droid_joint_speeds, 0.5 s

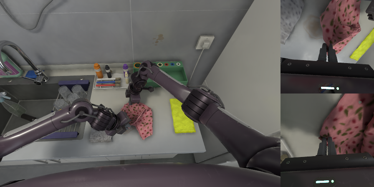R joints 54 -1 -59 36 -68 -30 9, 540 36 16, -3 25 -97, -99 -15 0, 4. L joints 32 46 -65 116 -55 -36 -20, 367 50 79, 19 -38 -91, 47 -78 42, 4. Torso joints 822. Base. Camera 127 -2 722, 56 -3 -83, -5 -100 0

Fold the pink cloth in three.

[-0.10, 0.26, 0.06, 0.52, -0.11, -0.09, 0.22, 0.95, 0.05, 0.04, -0.01, 0.08, -0.06, -0.04, -0.09, 0.95, 0.000, 0.000, 0.000, 0.000]
